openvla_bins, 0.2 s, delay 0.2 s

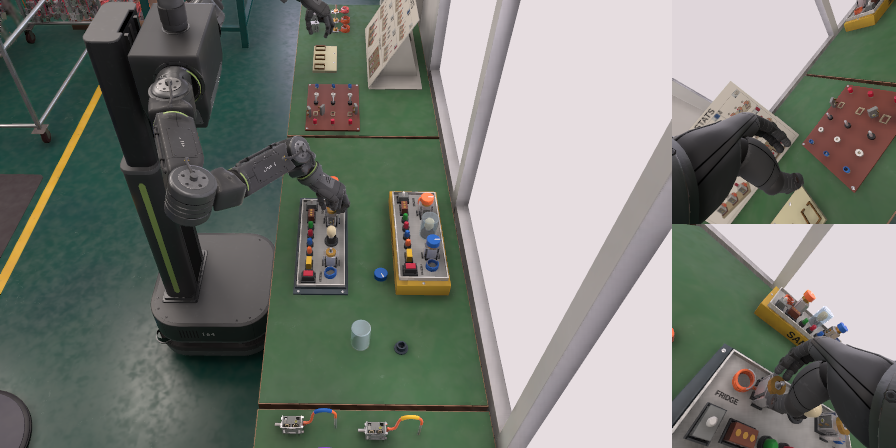R -10 -44 1439, -2 68 73, 99 13 -10, 26, tips 12 19 105, 21 57 106, 5 58 106, -9 34 52, -18 33 47. L -55 -608 1784, -1 68 73, -96 -20 17, 36, tips 13 -15 105, 20 -64 106, 6 -64 105, -9 -34 55, -18 -33 50. Base. Camera 1090, 1 -68 -74

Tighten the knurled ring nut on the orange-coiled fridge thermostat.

129 128 128 128 77 70 97 128 128 128 127 128 128 128 128 128 128 128 128 127 128 129 128 128 128 128 128 128 116 128 128 128 128 128 128 128 128 128 128 128 128 128 128 128 128 128 128
